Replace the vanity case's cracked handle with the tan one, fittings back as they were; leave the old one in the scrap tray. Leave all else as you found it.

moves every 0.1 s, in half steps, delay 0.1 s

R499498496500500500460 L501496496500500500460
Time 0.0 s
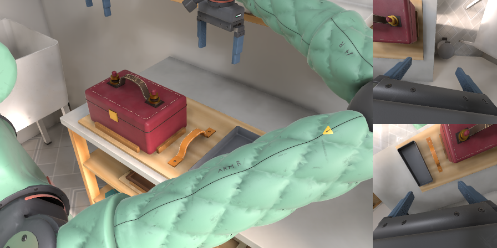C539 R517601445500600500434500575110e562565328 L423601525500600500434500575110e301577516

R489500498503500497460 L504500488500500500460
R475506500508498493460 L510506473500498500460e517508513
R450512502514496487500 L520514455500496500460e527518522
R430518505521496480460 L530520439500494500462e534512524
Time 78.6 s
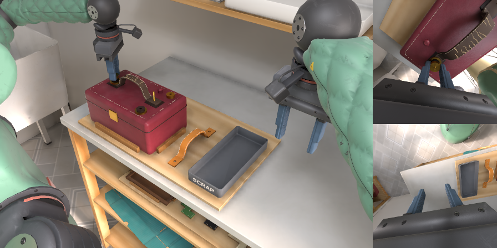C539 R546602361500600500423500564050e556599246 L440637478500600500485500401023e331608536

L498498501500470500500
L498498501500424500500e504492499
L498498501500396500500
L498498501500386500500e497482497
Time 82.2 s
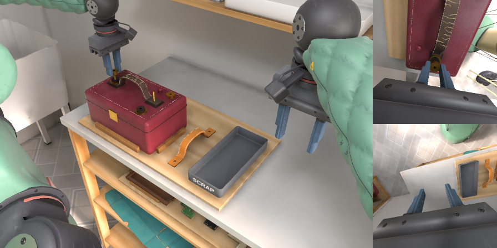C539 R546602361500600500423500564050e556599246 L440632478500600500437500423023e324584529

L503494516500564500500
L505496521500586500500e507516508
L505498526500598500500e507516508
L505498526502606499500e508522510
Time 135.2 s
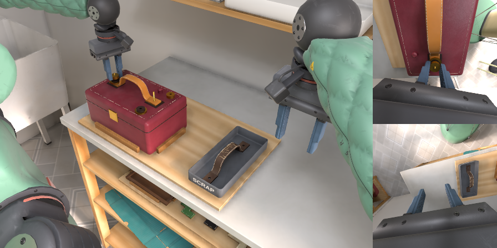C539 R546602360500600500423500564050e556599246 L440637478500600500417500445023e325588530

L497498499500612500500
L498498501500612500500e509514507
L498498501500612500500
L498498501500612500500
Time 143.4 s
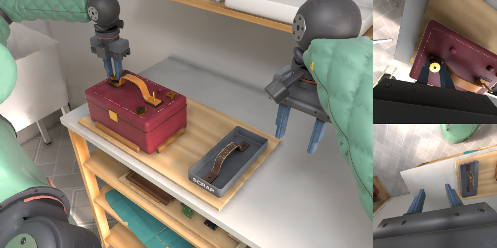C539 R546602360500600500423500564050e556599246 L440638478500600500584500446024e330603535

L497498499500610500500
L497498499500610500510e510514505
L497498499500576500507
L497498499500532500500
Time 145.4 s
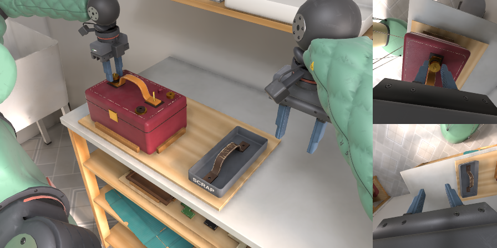C539 R546602360500600500423500564050e556599246 L439638478500600500551500586031e328598534

L497498499500388500500
L497498499499388498500e501486496
L498498501499386498500
L498498501500388500500e501486497
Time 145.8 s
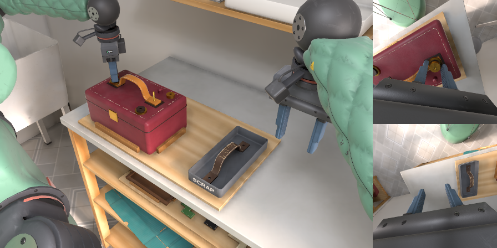C539 R546602360500600500423500564050e556599246 L440638478500600500470500595031e327595533

L497498499500388500500
L497498499500386500500e502482495
L497498499500388500500
L498496501500388500500
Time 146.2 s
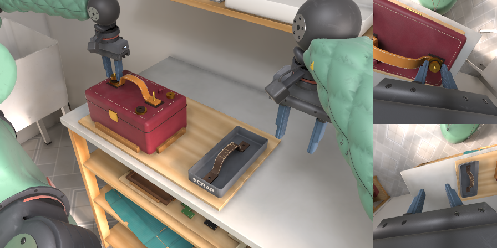C539 R546602361500600500423500564050e556599246 L439638478500600500409500542031e326592532

L498498501500388500500e501486497
L497498499502388499500
L497496499502388499468
L497498499499418498500e501488496
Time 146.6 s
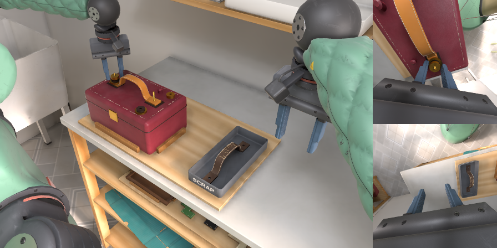C539 R546602360500600500423500564050e556599246 L439638478499600501408500462031e326589531

L498498501499462498500
hold
hold
L497498499500500500500
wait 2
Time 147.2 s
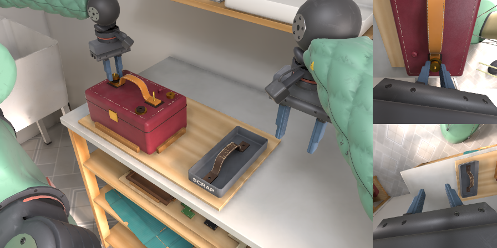C539 R546602360500600500423500564050e556599246 L440638478500600500422500438024e325587530

L497498499500546500500
L497498499500592500500
L498498501500610500500e509516507
L498498501500612500500
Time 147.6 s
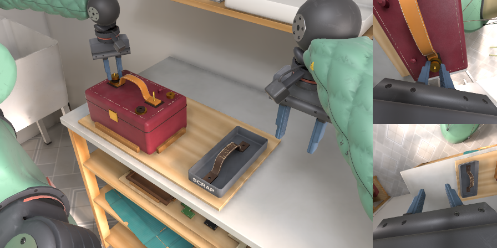C539 R546602360500600500423500564050e556599246 L440638478500600500403500476023e325589531

L498498501500612500500
L498498501500612500500e509516507
L498498501500612500500
L498498501500612500500e510512505
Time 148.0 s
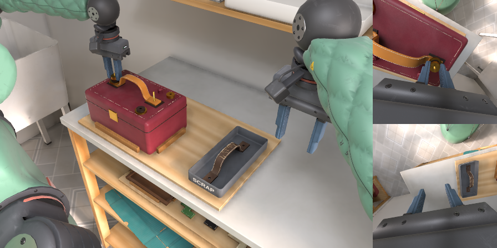C539 R546602360500600500423500564050e556599246 L440638478500600500416500555023e326592532

L498498501500612500500
L498498501500612500500e510510505
L498498501500612500500
L497498499500610500500
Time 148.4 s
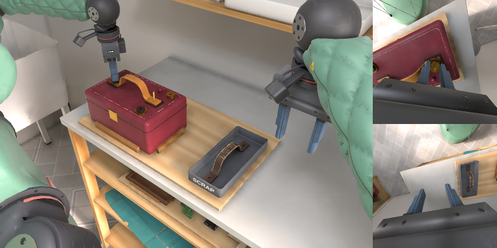C539 R546602360500600500423500564050e556599246 L440638478500600500484500599023e327595533

L497498499500610500500e510512505
L497498499500612500500
L497498499500612500500
L497498499500612500500e511516507
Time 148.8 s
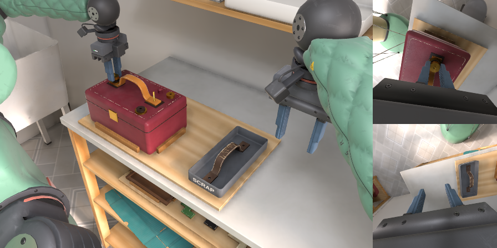C539 R546602361500600500423500564050e556599246 L440638478500600500560500580023e328598534

L497498499500606500500
L497498499500584500500
L497498499500564500500e505504502
L497498499500556500500
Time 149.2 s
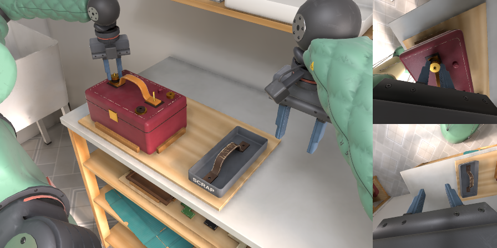C539 R546602360500600500423500564050e556599246 L440638478500600500597500522023e329601535

L497498499500554500500
L497498499500554500500
L497498499500554500500
L497498499500554500500
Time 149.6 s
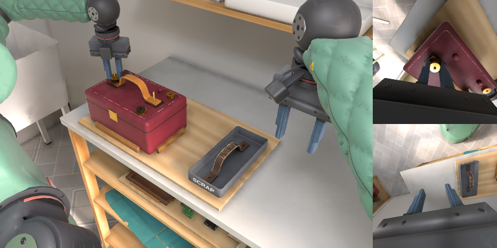C539 R546602360500600500423500564050e556599246 L440638478500600500598500482023e329602535

L497498499500554500500e509502501
L497498499500556500500
L497498499500550500500
L497498499500536500500
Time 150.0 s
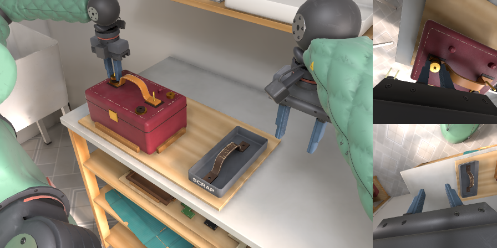C539 R546602360500600500423500564050e556599246 L440638478500600500584500446023e329603535

L497498499500526500500
L497498499500490500500
hold
hold
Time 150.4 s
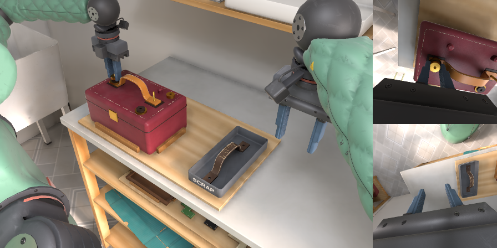C539 R546602360500600500423500564050e556599246 L439638478500600500580500441023e330604535

L498498501
hold
L498498501500498500510
hold
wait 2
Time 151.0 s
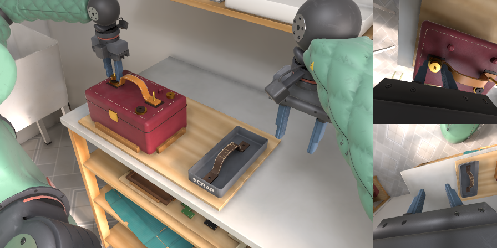C539 R546602360500600500423500564050e556599246 L440638478500600500581500441033e330604535

L497486499
L497466499
L503456501500492500492
L513462506500482500500e519476500
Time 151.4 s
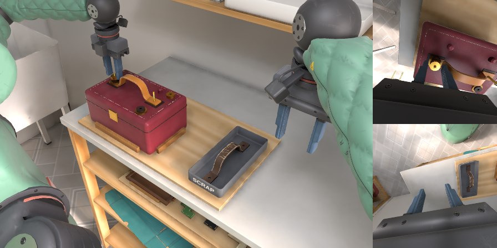C539 R546602361500600500423500564050e556599246 L440635478500600500581500442033e330603535

L529476515500464500500
L546488524500444500500
L549502525500440500500
L539516522500452500500
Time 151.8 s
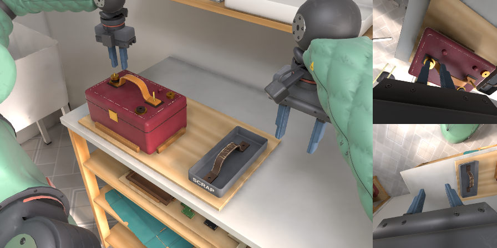C539 R546602360500600500423500564050e556599246 L446630481500600500593500464025e335599536

L524526513501470497500
L508534504501486497500e510510503
L498528501e503508501
L496514499
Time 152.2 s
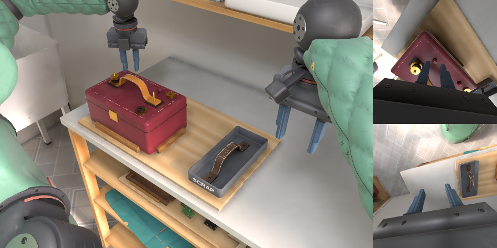C539 R546602361500600500423500564050e556599246 L452635484500600500599500489025e339599536

hold
hold
hold
L497510499
L499520498
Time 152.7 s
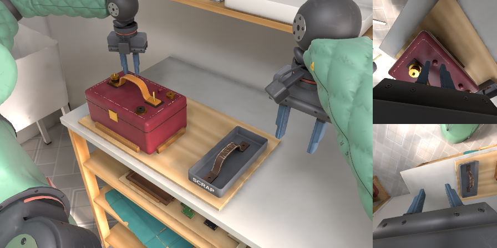C539 R546602360500600500423500564050e556599246 L452637484500600500599500489025e339600536

L500524500
L498518501
L496510499
hold
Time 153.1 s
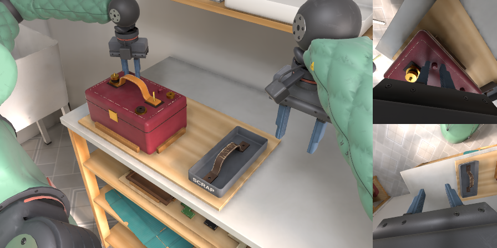C539 R546602360500600500423500564050e556599246 L452642484500600500599500489025e339602537

hold
L499498498500500500475
hold
L498498501
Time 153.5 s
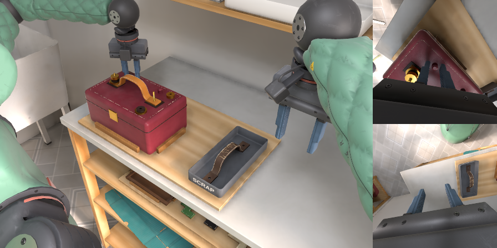C539 R546602360500600500423500564050e556599246 L452642483500600500599500489016e339602537

hold
hold
hold
L497476499
L496456499
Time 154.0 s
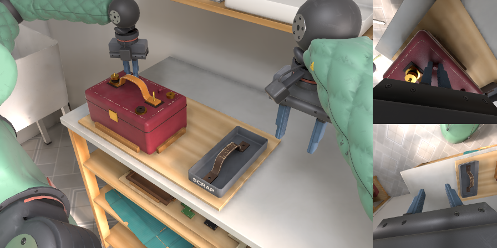C539 R546602360500600500423500564050e556599246 L452642484500600500599500489014e339602537

L490446495500496500500
L480448490500488500500e494480496
L462466481500474500500e478484493
L447484476500464500500e463494492
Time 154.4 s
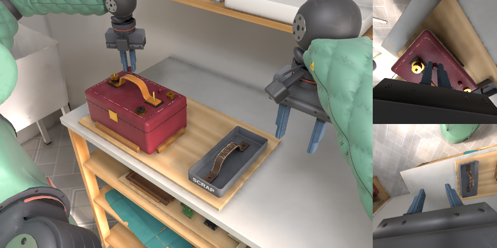C539 R546602360500600500423500564050e556599246 L450633483500600500600500493014e338599536

L445496475500466500500e463500492
L457498481500472500500
L475500490498484501500
hold
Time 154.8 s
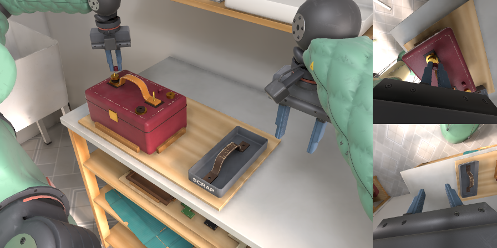C539 R546602360500600500423500564050e556599246 L441631478500600501599500516014e330598534

L497498499
hold
hold
hold
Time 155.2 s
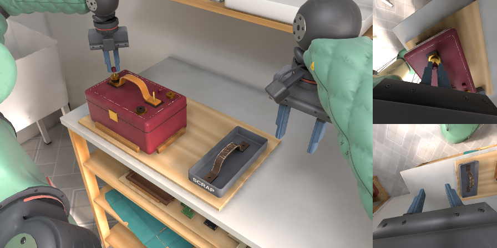C539 R546602361500600500423500564050e556599246 L440631478500600500598500518014e329598534

L497500499
L497504499
L497508499
L497508499
L497506499
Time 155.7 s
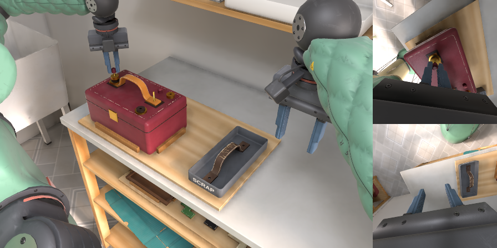C539 R546602360500600500423500564050e556599246 L440632477500600500598500518014e329598534

L498506501
L498508501
L497506499
L497502499
